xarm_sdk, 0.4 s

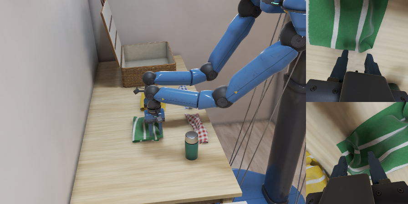R 592 -156 60, 0 0 -100, 39 92 0, 46. L 587 -7 58, 0 0 -100, -100 0 0, 38. Base. Camera 656 1140 926, -5 -86 -52, -99 9 -6
right.set_servo_cartesian([592.4, -156.0, 60.4, -180.0, 0.2, 157.0])
right.set_gripper_position(414)
left.set_servo_cartesian([587.3, -7.3, 58.2, 179.8, -0.2, -90.3])
left.set_gripper_position(340)
base.move(0.0, 0.0, 0.0)

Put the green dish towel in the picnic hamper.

right.set_servo_cartesian([591.6, -151.8, 85.3, -180.1, 0.3, 140.2])
left.set_servo_cartesian([587.3, 0.2, 82.9, 179.6, -0.1, -90.2])
left.set_gripper_position(395)
base.move(-0.1, -0.1, 0.0)
